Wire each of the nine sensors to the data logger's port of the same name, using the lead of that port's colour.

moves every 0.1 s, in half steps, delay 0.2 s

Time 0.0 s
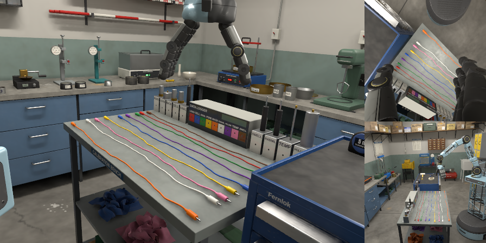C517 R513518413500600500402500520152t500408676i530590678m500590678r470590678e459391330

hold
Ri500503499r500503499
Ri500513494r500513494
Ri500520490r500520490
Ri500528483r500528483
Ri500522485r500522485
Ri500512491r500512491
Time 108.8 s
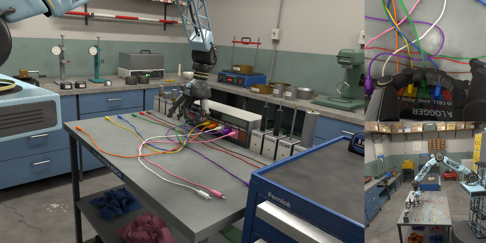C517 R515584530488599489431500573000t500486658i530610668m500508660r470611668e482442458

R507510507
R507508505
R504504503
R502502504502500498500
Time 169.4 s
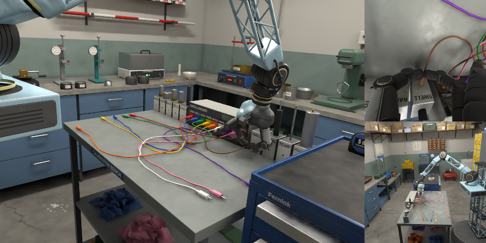C517 R561588479493597525429477567000t500485659i530617664m500508660r470618663e504444402

R511498509
R513498510
R514498512
R511500511
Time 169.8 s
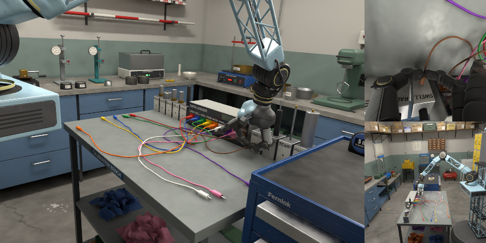C517 R563588480493597525429477567000t500485659i530617664m500508660r470618663e505445403

R512498513
hold
R512496513
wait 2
R509496509t500501499i500505496m500500499
R505496505t500497499m500505500r500503498
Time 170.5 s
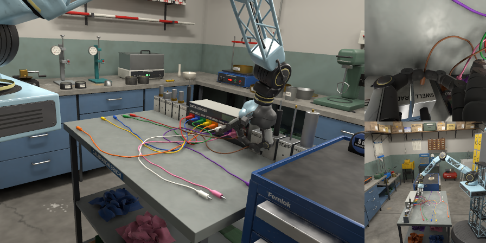C517 R563588480493597525429477567000t500485658i530617664m500508660r470618663e505445403

R498496498t500493499i500505496m500511500r500506495
R491496491t500491500i500505495m500513501r500506495
R486496486t500492500i500504496
R484496484t500495500
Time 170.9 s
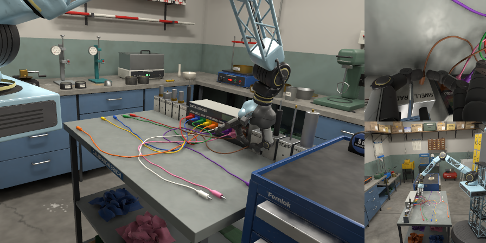C517 R562588480493596525429478567014t500480658i530621660m500517660r470623659e504444402

R486490488t500498500i500505496
R484484488
R484474486498502500500
R483466480498508500500i500501499
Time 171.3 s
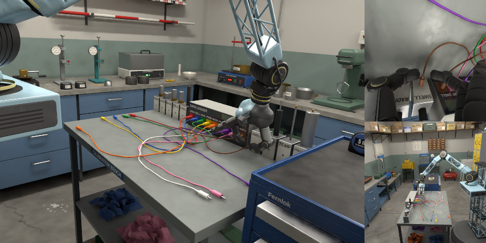C517 R559586477493596525429478566023t500476658i530624658m500522660r470625657e503440400

R482468472498520500500
R485474462496532500500
R488484453494546501500
R489490447492556501500
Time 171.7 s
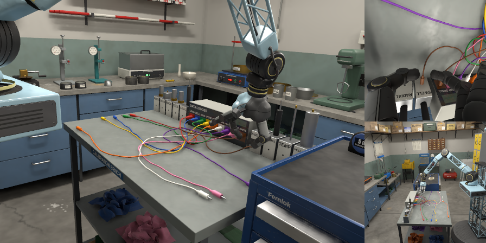C517 R556580471497597524438479576023t500475658i530625657m500522660r470625657e497431399

R489494443492560503500
R491494443492562503500
R493496440492562503500
R493496442493562505500
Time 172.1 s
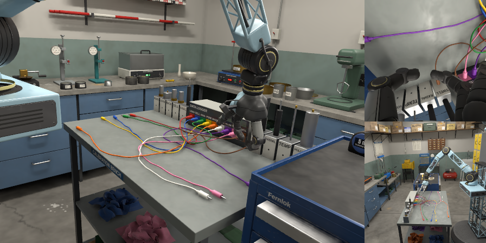C517 R554578459505598519477482596023t500475658i530625657m500522660r470625657e489422403

R493496442495562505500
R493494442495562505500
R491494441495562507500
R493494442495562507500
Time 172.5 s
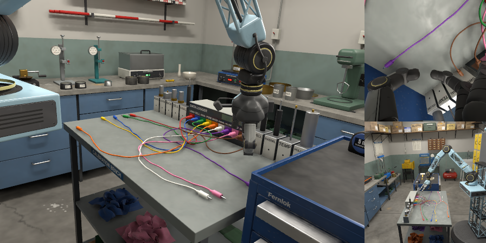C517 R552577446509599512522486596023t500475658i530625657m500522660r470625657e483417409

R493496442495562509500
R493498442497562508500
R493496446497558506500
R494496452499550506500
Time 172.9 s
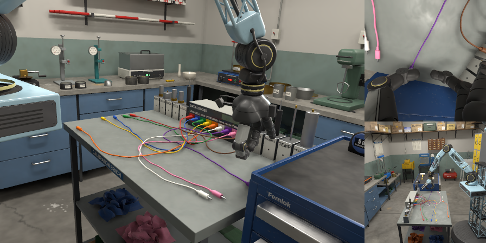C517 R551577434507600506564490576023t500475658i530625657m500522660r470625657e479414413

R496496466498536504500
R497498476498524502500
R499500490
hold
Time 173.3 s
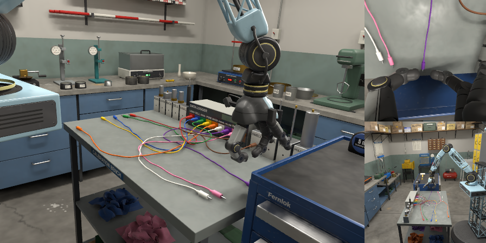C517 R550576426506600504583493555023t500475658i530625657m500522660r470625657e478414414

hold
R500500500500500500500
hold
R500510502500500502500
R500522502
R500542504498498502500
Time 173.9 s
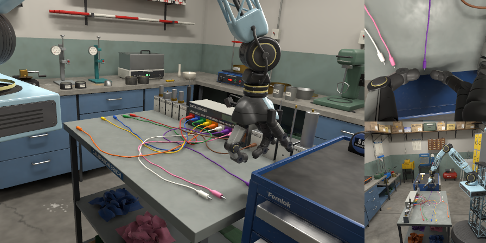C517 R550576426506600504584493554023t500475658i530625657m500522660r470625657e479414415

R501558506496498502500
R501566510497498504500
R501562508
R498548502
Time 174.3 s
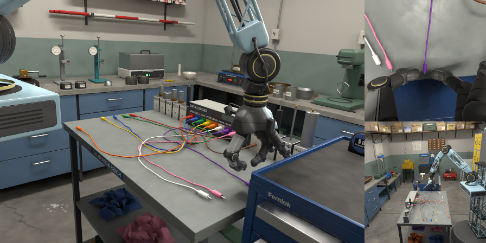C517 R550586427503600502584496555023t500475658i530625657m500522660r470625657e485422418

R500534500500500500500
R500520502
R500512502
hold
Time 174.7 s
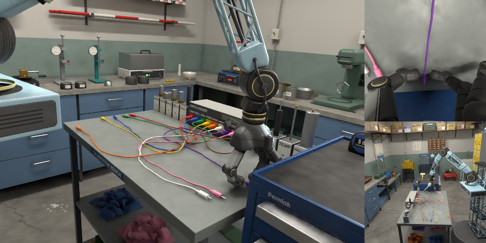C517 R550595428502600502583497555023t500475658i530625657m500522660r470625657e490427419

hold
R500498500t500503501m500496500
R500494500t500505501m500495500
Rt500505500m500495500
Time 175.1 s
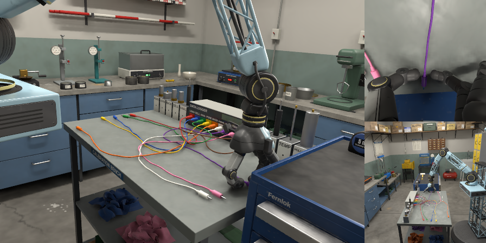C517 R550596428502600502583498555023t500476657i530625657m500522660r470625657e490427419

Rt500504500m500495500
Rt500504500m500495500
Rm500495500
Rt500504500m500495500
